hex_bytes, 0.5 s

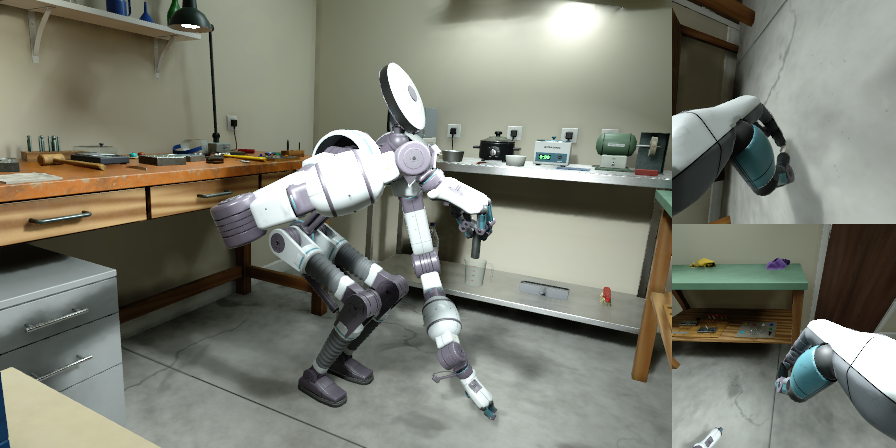R 356 250 1115, 35 85 39, 74 0 -67, 3, tips 21 44 153, 23 79 154, 9 56 79. L 602 1031 1536, 47 81 35, -45 -12 88, 5, tips 24 -38 133, 27 -72 135, 9 -55 82. Base. Camera 1069, 1 21 98, 100 -4 0

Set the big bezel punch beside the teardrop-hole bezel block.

800800800800800800FFF8008008008008008008008008007F47F97D38303E79B0FFF800800800800800800800800800800800800
